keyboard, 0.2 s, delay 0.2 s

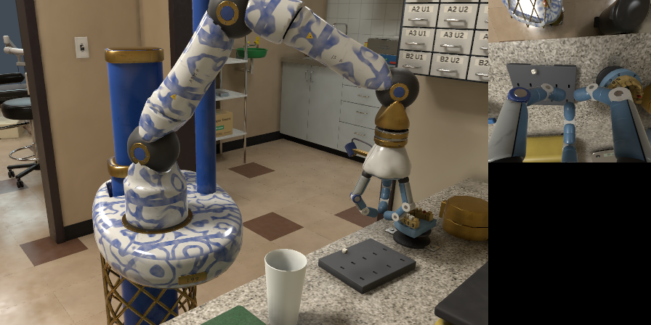R 274 381 797, 0 100 1, 99 0 12, 15, tips 0 -15 133, 13 8 133, -14 8 133. Base. Camera 463, 0 32 95, 100 -1 0

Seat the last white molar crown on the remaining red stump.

> a21 f2 s9 i1 e22
